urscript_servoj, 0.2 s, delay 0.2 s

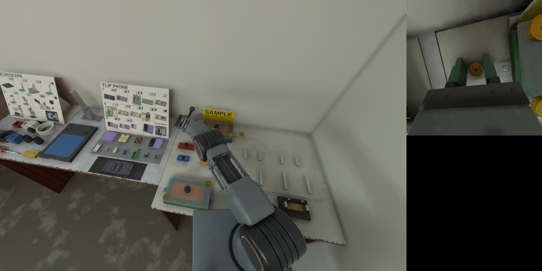R joints -24 82 43 -45 32 -108, 728 226 821, 59 -14 -79, -23 -97 0, 35. Torso joints 560. Base. Camera 16 164 1583, 64 -2 -77, -4 -100 0
servoj([-0.4268, 1.4323, 0.7447, -0.7799, 0.5621, -1.8898])
rq_move(160)
set_torso([0.560])
set_base([0.000, 0.000, 0.0000])

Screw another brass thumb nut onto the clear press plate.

servoj([-0.4257, 1.4335, 0.7448, -0.7796, 0.5607, -1.8903])
rq_move(211)
set_base([0.000, 0.000, -0.0002])
